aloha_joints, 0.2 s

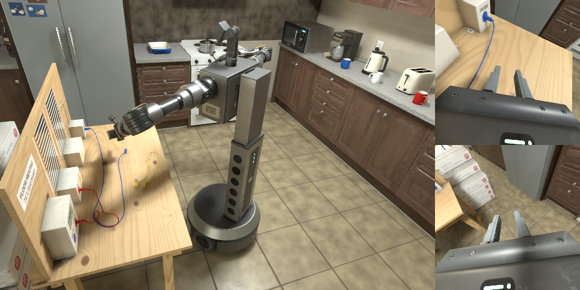R joints 100 84 -102 134 -32 -21 -77, 515 -353 261, 77 36 -53, 42 -91 0, 30. L joints 26 91 -62 114 -1 -7 -101, 491 491 109, 77 -27 -58, -34 -94 0, 30. Torso joints 734. Base. Camera -717 1286 976, 44 -70 -56, -82 -57 6
[0.446, 1.588, -1.077, 1.985, -0.015, -0.124, -1.763, 0.28, 1.747, 1.467, -1.788, 2.332, -0.552, -0.369, -1.350, 0.27, 0.734, 0.000, 0.000, 0.000]

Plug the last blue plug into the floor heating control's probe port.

[0.396, 1.651, -1.122, 1.935, 0.044, 0.127, -1.870, 0.28, 1.747, 1.466, -1.788, 2.333, -0.554, -0.370, -1.349, 0.27, 0.734, 0.000, 0.000, 0.000]
